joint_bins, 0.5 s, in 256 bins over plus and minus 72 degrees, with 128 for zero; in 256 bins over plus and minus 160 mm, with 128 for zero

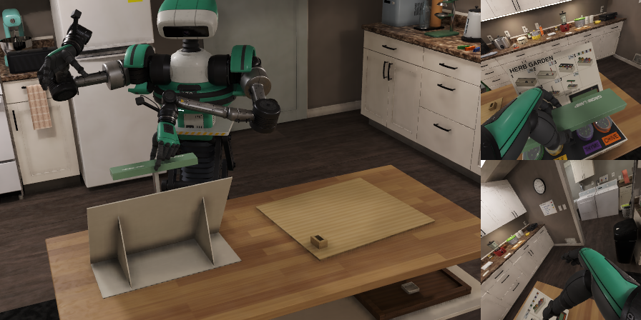R joints 78 55 -37 108 -132 86 -71, 554 -233 542, 68 51 -53, 59 -81 -2, 96, tips 15 -12 123, 21 106 124, 4 106 125, -13 107 122, -28 104 102. L joints 71 23 -73 110 31 -96 112, 477 -12 235, 22 -36 -91, -87 -49 -2, 28, tips 14 -18 124, 15 -78 125, 6 -45 63, -10 -42 56, -22 -41 51. Torso joints 373. Base. Camera 2176 525 983, -91 -14 -39, -13 99 -4

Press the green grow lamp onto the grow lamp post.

128 128 128 127 128 128 128 255 128 128 128 128 128 128 128 128 128 128 128 128 128 128 128 126 128 127 127 126 130 128 36 128 128 128 128 128 128 128 128 128 128 128 128 128 128 128 128 128 128 128
